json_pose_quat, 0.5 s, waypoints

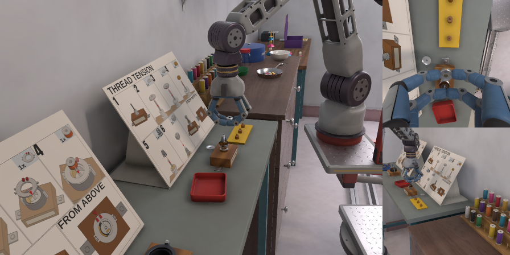R 731 286 94, 0 0 -100, -98 20 0, 16, tips 18 -16 131, 18 16 131, -18 6 127, -18 -7 127. Base. Camera 729 1150 484, 12 -90 -41, -99 -10 -7
{"arm": {"position": [0.731, 0.286, 0.094], "rotation": [0.001, 0.632, -0.775, 0.000], "gripper": 0.016, "thumb": [0.018, -0.016, 0.131], "index": [0.018, 0.016, 0.131], "middle": [-0.018, 0.006, 0.127], "ring": [-0.018, -0.007, 0.127]}, "base": [0.000, 0.000, 0.000]}

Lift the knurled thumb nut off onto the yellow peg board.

{"arm": {"position": [0.712, 0.181, 0.086], "rotation": [0.002, 0.320, -0.948, 0.001], "gripper": 0.001, "thumb": [0.018, -0.008, 0.126], "index": [0.018, 0.002, 0.124], "middle": [-0.018, 0.002, 0.124], "ring": [-0.018, -0.002, 0.124]}}
